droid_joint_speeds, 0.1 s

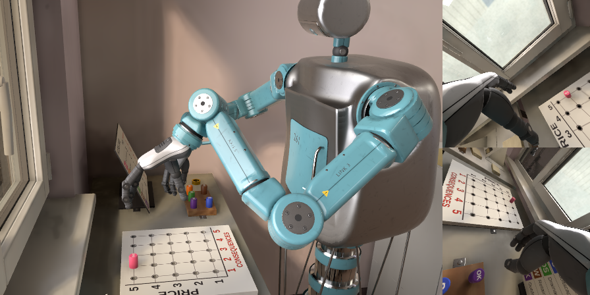R joints 5 65 -15 118 67 -51 -11, 408 -307 98, 0 0 -100, 76 65 0, 28, tips 15 25 124, 24 68 125, 6 68 125. L joints 57 14 -39 110 20 -110 45, 529 99 259, 0 0 -100, -100 0 0, 96, tips 15 12 123, 21 -106 124, 4 -106 125. Torso joints 305. Base. Camera 646 929 639, -28 -91 -30, -96 28 4

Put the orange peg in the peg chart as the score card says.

[-1.08, 1.10, 0.31, -0.10, 0.96, 1.27, -0.54, 0.70, 0.000, 0.000, 0.000, 0.000, 0.000, 0.000, 0.000, 0.000, 0.000, -0.01, 0.00, 0.00, 0.00, 0.00, 0.01, 0.00, 0.00, 0.000, 0.000, 0.000, 0.000, 0.000, 0.000, 0.000, 0.000, 0.000, 0.002, 0.000, 0.000, 0.00]
